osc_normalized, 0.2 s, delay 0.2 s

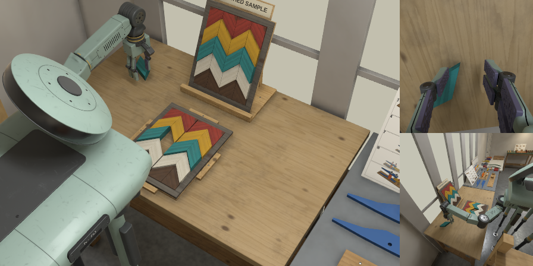R 728 329 913, 0 0 -100, -98 18 0, 55. Base. Camera -323 -718 2177, 54 40 -74, 57 -82 -3

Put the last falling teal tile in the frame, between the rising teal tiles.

[0.128, 0.089, -0.026, 0.000, -0.003, -0.148, 0.08, 0.000, 0.000, 0.000]
